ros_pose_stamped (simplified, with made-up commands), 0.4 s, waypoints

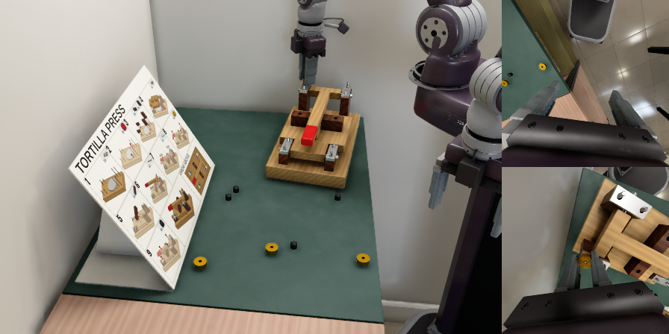R 8 -572 1000, 0 0 -100, 45 89 0, 23. L 350 14 1057, 0 0 -100, 0 100 0, 94. Base. Camera 1078 224 1602, -61 -57 -56, -68 73 -1
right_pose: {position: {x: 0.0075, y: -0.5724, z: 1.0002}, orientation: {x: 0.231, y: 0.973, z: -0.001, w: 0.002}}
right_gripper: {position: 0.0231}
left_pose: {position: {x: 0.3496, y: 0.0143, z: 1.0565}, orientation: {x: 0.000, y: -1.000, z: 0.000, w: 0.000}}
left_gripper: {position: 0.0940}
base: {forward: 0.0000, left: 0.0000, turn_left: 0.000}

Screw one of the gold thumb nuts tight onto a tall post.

right_pose: {position: {x: 0.0075, y: -0.5724, z: 1.0002}, orientation: {x: 0.615, y: 0.789, z: -0.001, w: 0.001}}
right_gripper: {position: 0.0003}
left_pose: {position: {x: 0.3501, y: 0.0141, z: 1.0564}, orientation: {x: 0.000, y: -1.000, z: 0.000, w: 0.000}}
base: {forward: -0.0001, left: -0.0002, turn_left: 0.001}
